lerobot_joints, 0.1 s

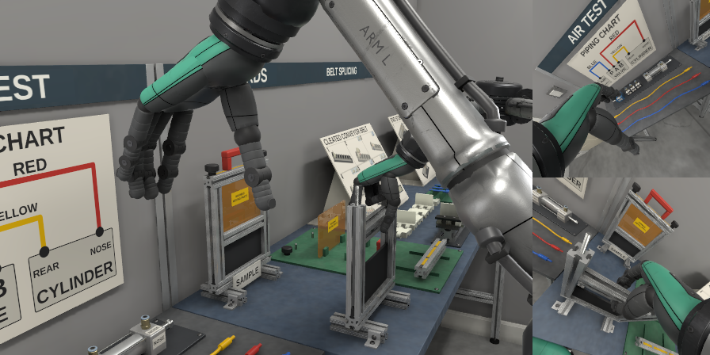R joints 101 44 -93 133 57 -86 92, 408 -52 178, 3 5 -100, 100 -1 3, 21, tips 15 25 125, 23 60 126, 7 61 126, -10 43 56, -22 42 51. L joints 11 78 40 109 83 -102 12, 380 460 359, 0 0 -100, -100 0 0, 96, tips 15 12 123, 21 -106 124, 4 -106 125, -13 -107 122, -28 -104 102. Torso joints 295. Base. Camera 105 806 465, 51 -83 -21, -85 -52 -2
{"right_j1.pos": 101.3, "right_j2.pos": 44.2, "right_j3.pos": -92.6, "right_j4.pos": 132.7, "right_j5.pos": 56.8, "right_j6.pos": -85.7, "right_j7.pos": 92.3, "right_grip.pos": 22, "right_thumb_x.pos": 14.9, "right_thumb_y.pos": 24.8, "right_thumb_z.pos": 124.5, "right_index_x.pos": 23.2, "right_index_y.pos": 60.0, "right_index_z.pos": 125.9, "right_middle_x.pos": 7.0, "right_middle_y.pos": 60.9, "right_middle_z.pos": 125.7, "right_ring_x.pos": -10.0, "right_ring_y.pos": 43.4, "right_ring_z.pos": 55.5, "right_little_x.pos": -22.0, "right_little_y.pos": 42.2, "right_little_z.pos": 50.6, "left_j1.pos": 10.5, "left_j2.pos": 77.9, "left_j3.pos": 40.4, "left_j4.pos": 109.4, "left_j5.pos": 83.1, "left_j6.pos": -102.0, "left_j7.pos": 11.6, "left_grip.pos": 100, "left_thumb_x.pos": 15.0, "left_thumb_y.pos": 12.0, "left_thumb_z.pos": 123.1, "left_index_x.pos": 21.1, "left_index_y.pos": -105.7, "left_index_z.pos": 124.2, "left_middle_x.pos": 4.0, "left_middle_y.pos": -106.2, "left_middle_z.pos": 125.3, "left_ring_x.pos": -12.6, "left_ring_y.pos": -106.9, "left_ring_z.pos": 121.5, "left_little_x.pos": -28.1, "left_little_y.pos": -104.4, "left_little_z.pos": 102.2, "t1.pos": 294.8, "forward.pos": 0.0, "left.pos": 0.0, "turn_left.pos": 0.0}

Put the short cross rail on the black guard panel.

{"right_j1.pos": 97.8, "right_j2.pos": 44.0, "right_j3.pos": -96.0, "right_j4.pos": 132.8, "right_j5.pos": 50.7, "right_j6.pos": -83.8, "right_j7.pos": 94.3, "right_grip.pos": 6, "right_thumb_x.pos": 17.1, "right_thumb_y.pos": 40.0, "right_thumb_z.pos": 121.1, "right_index_x.pos": 21.7, "right_index_y.pos": 50.6, "right_index_z.pos": 122.8, "right_middle_x.pos": 6.2, "right_middle_y.pos": 55.3, "right_middle_z.pos": 123.1, "right_ring_x.pos": -10.2, "right_ring_y.pos": 43.7, "right_ring_z.pos": 55.4, "right_little_x.pos": -21.6, "right_little_y.pos": 42.2, "right_little_z.pos": 50.6, "left_j1.pos": 10.4, "left_j2.pos": 77.5, "left_j3.pos": 40.4, "left_j4.pos": 109.6, "left_j5.pos": 82.8, "left_j6.pos": -102.0, "left_j7.pos": 11.5, "left_grip.pos": 100, "left_thumb_x.pos": 15.0, "left_thumb_y.pos": 12.0, "left_thumb_z.pos": 123.1, "left_index_x.pos": 21.1, "left_index_y.pos": -105.7, "left_index_z.pos": 124.2, "left_middle_x.pos": 4.0, "left_middle_y.pos": -106.2, "left_middle_z.pos": 125.3, "left_ring_x.pos": -12.6, "left_ring_y.pos": -106.9, "left_ring_z.pos": 121.5, "left_little_x.pos": -28.1, "left_little_y.pos": -104.4, "left_little_z.pos": 102.2, "t1.pos": 296.8, "forward.pos": 0.0, "left.pos": 0.0, "turn_left.pos": 0.0}
